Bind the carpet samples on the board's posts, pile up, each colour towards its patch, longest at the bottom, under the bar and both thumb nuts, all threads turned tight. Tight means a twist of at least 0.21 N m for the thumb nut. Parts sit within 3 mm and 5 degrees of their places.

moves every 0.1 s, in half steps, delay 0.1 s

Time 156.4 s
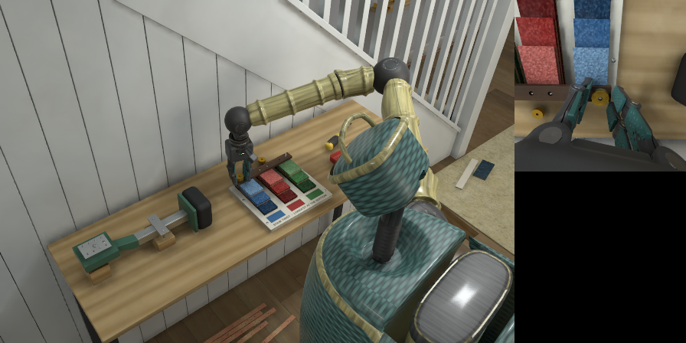C542 R485801578500600500410500456036e601716594

R498498499500398500500
R501500498500398500500e500514503
R501498498500398500500
R500500500500402500500e500514503
R498500499500434500500
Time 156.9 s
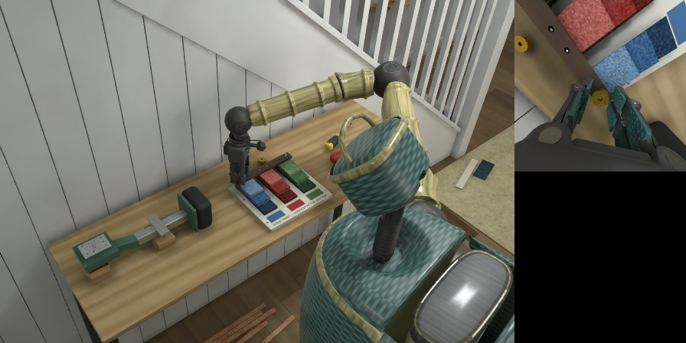C542 R485801578500600500484500401036e602719595

R498500499500472500500
hold
hold
R500500500500502500464
R500500500
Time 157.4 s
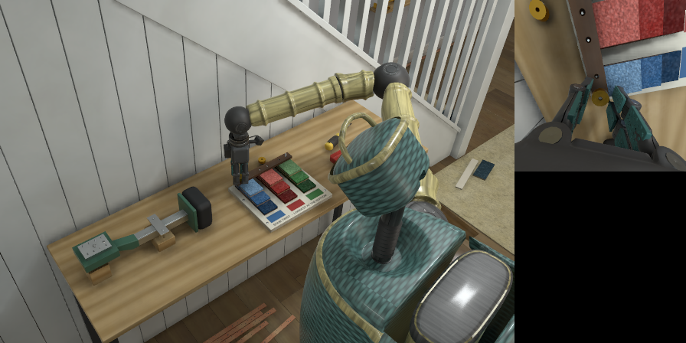C542 R485801578500600500514500401036e602720595

R500500500500500500500
R500498500
R500498500500502500500
R500498500500520500500
R500498500500544500500e498496499
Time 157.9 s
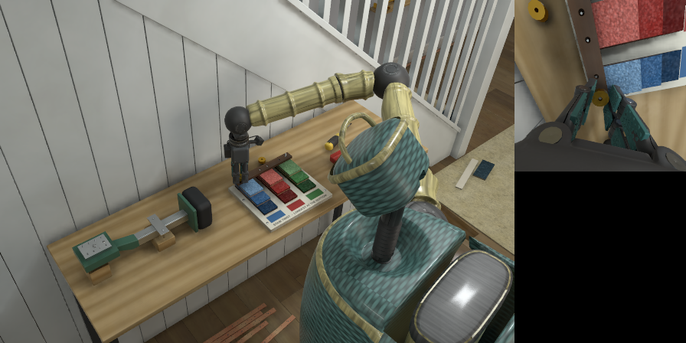C542 R485801578500600500513500401024e602720595

R500498500500560500500
R500498500501564498500e500498500
R500498500501544498500
R500498500500520500500
hold
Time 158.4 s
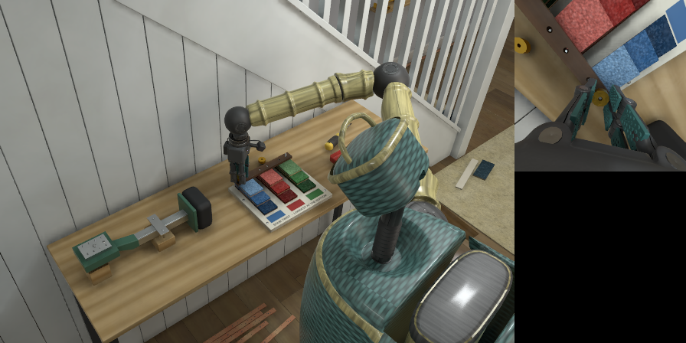C542 R485801578500600500471500404024e602719595

hold
R500498500500504500522
hold
hold
hold
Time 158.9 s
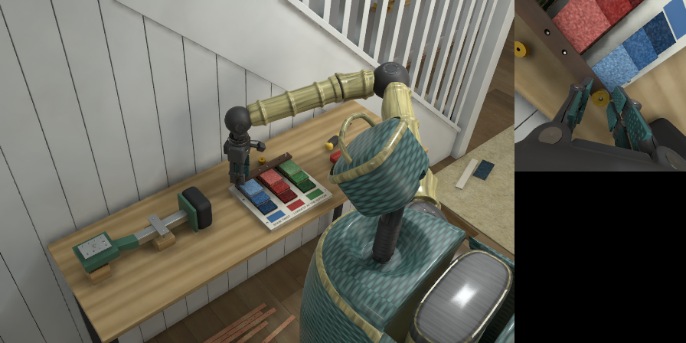C542 R485801579500600500468499405046e602719595

R500492497
R501474498501498498500
R502460504501488498500
R507464516500466500500
R515476531500444500500e526506501
